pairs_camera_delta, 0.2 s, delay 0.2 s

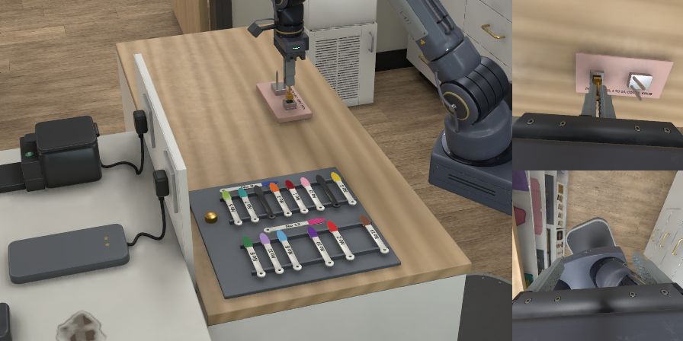R 551 -446 2061, 2 85 52, 86 -28 42, 110. L 81 -221 2078, 3 85 52, -26 -50 82, 4. Base. Camera 1000, -2 -85 -53

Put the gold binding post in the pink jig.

R: position x=+0 y=+0 z=+0 rotation rx=+0.1 ry=+0.0 rz=+0.0 | L: position x=+0 y=+5 z=+1 rotation rx=-0.1 ry=-0.4 rz=-0.3 grip=-4 | base forward=+0 left=+0 turn_left=+0.0
